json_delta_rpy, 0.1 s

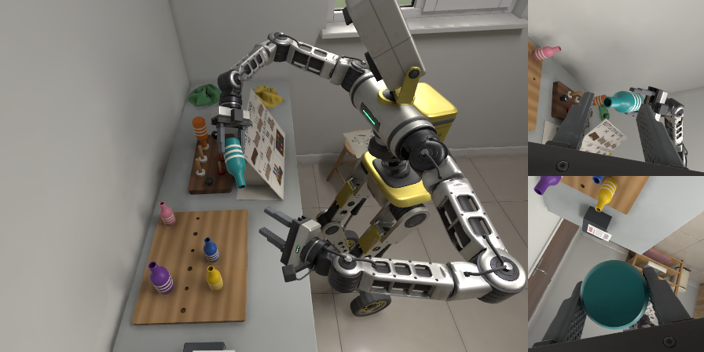R 534 -26 378, 19 75 -63, -85 -20 -49, 56. L 496 263 388, 56 -83 -8, -36 -32 88, 46. Base. Camera 578 689 1003, -13 -68 -73, -97 24 -5

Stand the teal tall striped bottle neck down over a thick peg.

{"right": {"position": {"x": 5.7, "y": -20.9, "z": -6.2}, "rotation": {"roll": -3.5, "pitch": -0.3, "yaw": 0.7}, "grip": 0.41}, "left": {"position": {"x": -0.2, "y": -1.2, "z": -3.6}, "rotation": {"roll": 3.9, "pitch": -0.1, "yaw": 0.0}}}
